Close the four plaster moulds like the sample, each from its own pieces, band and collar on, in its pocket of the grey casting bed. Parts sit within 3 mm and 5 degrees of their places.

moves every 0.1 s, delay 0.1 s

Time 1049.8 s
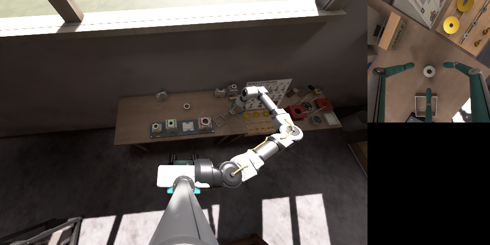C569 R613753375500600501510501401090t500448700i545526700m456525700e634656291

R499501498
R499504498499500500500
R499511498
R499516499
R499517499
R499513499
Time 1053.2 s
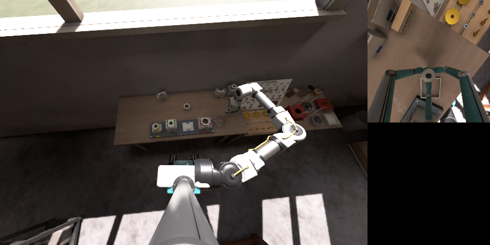C569 R597742370502600500510500400032t500477699i519511700m481511700e633651291

R426467479500500497500e484485523
R426469478499500497500
R425471478499500497500
R425473478499500497500
R425475478500500498500
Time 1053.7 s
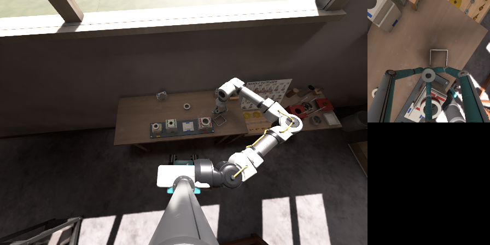C569 R567729362507600501510500400032t500477699i519511700m481511700e626645302

R426477478500500498500e462483537
R426480478500500497500
R426482479
R425486478500500497500
R426487478
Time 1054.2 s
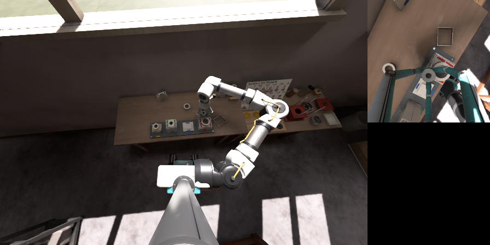C569 R536720353512599501510500400032t500477699i519511700m481511700e609638319

R426489478500500497500
R426491478
R425492478500500497500e430492527
R425493478e428490521
R427495479501500497500e427493517
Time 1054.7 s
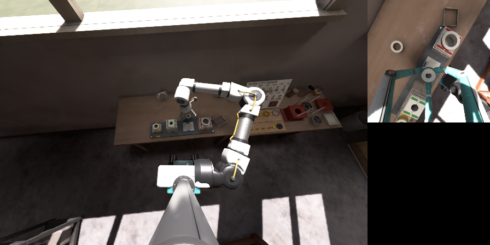C569 R507716344516599501510499400032t500477699i519511700m481511700e582634333

R431497480e430497512
R440498482501500498500
R452499485
R466501489500500499500
R480503493
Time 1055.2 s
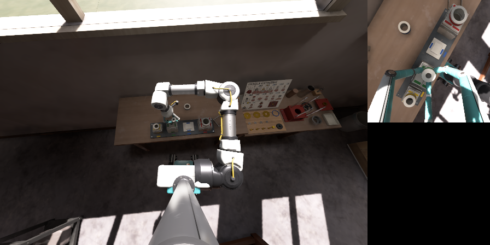C569 R481715337520598502510500400032t500477699i519511700m481511700e555632338

R490505496
R496506498
R499507499
R499508499
R499508499
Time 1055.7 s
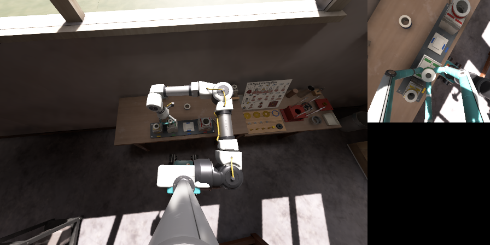C569 R476717335520598501510499400032t500477699i519511700m481511700e549634339

R499507499
hold
R499502499
hold
hold
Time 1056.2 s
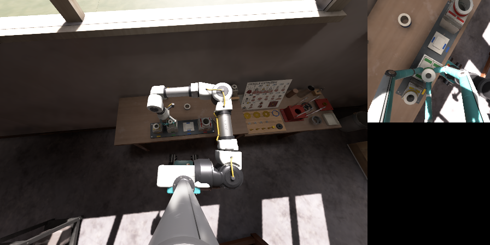C569 R476720335520598501510499400032t500477699i519511700m481511700e549635339

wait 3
R500500499
R500502499
R500504498
R498503498
R497502498500500501500
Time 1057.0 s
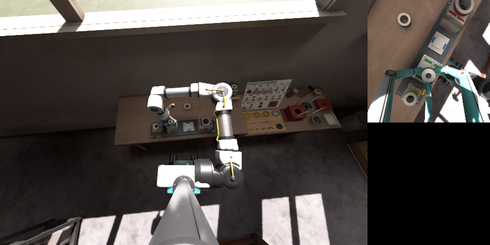C569 R476721335520598501510499400032t500477699i519511700m481511700e549636339

R499502499500500505500
R502502499500500509500
R506503500499500514500
R507503500499500517500
R506504500499500513500
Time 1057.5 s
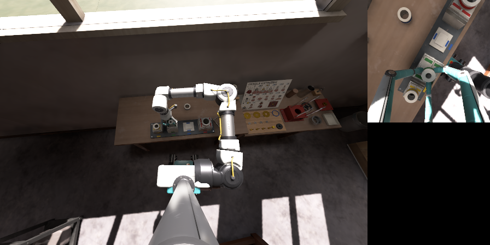C569 R476723335509600501510500400032t500477699i519511700m481511700e556638339

R503505499
R500505499
R498504499
R498503499499500500500
Rt500501500i497499500m502499500
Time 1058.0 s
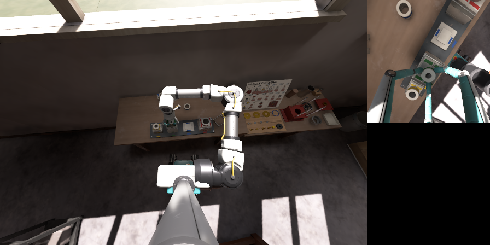C569 R476724336500600500510500400032t500477699i519510700m482511699e564641339

R498499499500500500500t500502501i495499500m503499500
Rt500504501i493498499m504498500
Rt500506500i490497498m506497499
Rt500507499i487495497m508496498
Rt500508497i486493496m510494497
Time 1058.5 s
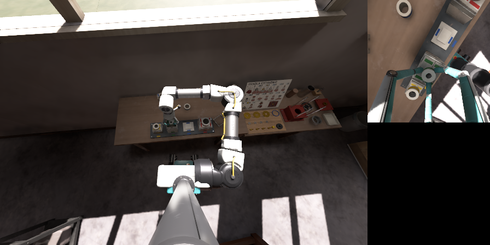C569 R476724335500600500510500400033t500477701i519512700m480511701e564641339

hold
Rt500485500i515508500m485509500
Rt500476503m479512503
Rt500476503i516509501m479512503
Rt500477501i511506500m479512501
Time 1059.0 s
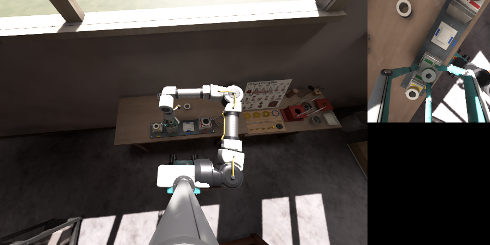C569 R476724335500600500510500400066t500458702i531519700m466519702e564641339

Rt500483498i504502500m479513500
Rt500486497i500500499m479513498
Rm479513496
Rt500498499i500499499m484509497
Rm489506499
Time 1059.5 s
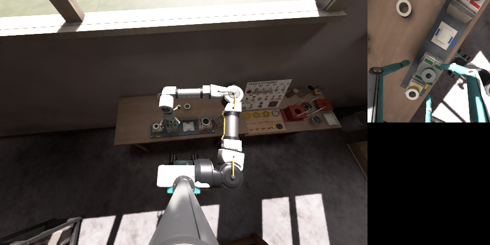C569 R476724335500600500510500400112t500434700i536522700m432540700e564641339

hold
Rm498501500
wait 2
R499493499
R501486500500499500500
R506481504500495500500
R514479510499489500500
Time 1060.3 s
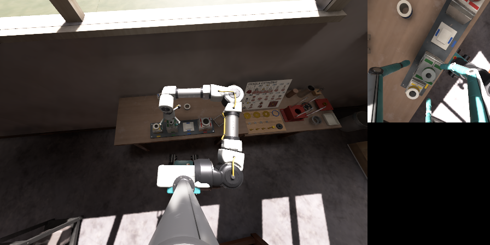C569 R477722335500600500510500400117t500435700i537521699m425544700e565640339

R526481520499480499500
R537483530499471499500
R548487538499463499500
R555490543499458499500
R559494545499455498500
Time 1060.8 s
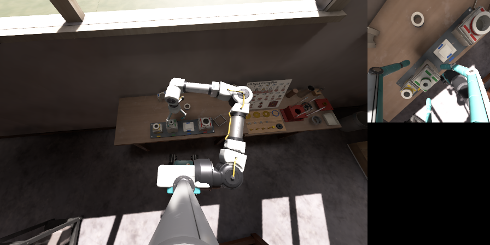C569 R488715345500600499539499408117t500435700i537521699m424544700e576639336

R560498546499454498500
R560501546500454498500
R560504546500453498500
R560506546500453498500
R560508546500453498500
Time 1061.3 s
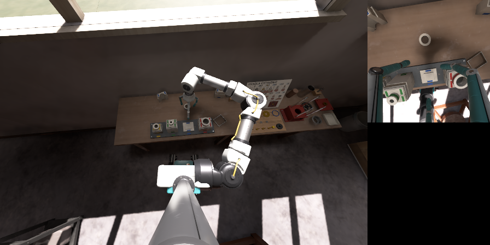C569 R513715364503600498587497451117t500435700i537521699m424544700e592642330

R560509546501453498500e524506487
R560511546501453498500e521505488
R560511546502453498500
R561512546502453498500
R561512546502453498500
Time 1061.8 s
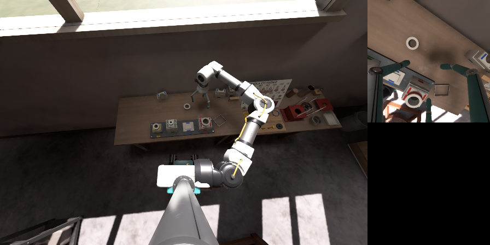C569 R538719385505600501599495516117t500435700i537521699m424544700e602644325

R561512545502453498500
R561512545502453498500
R560513544502454499500
R556513542502457499500
R550513537502461499500
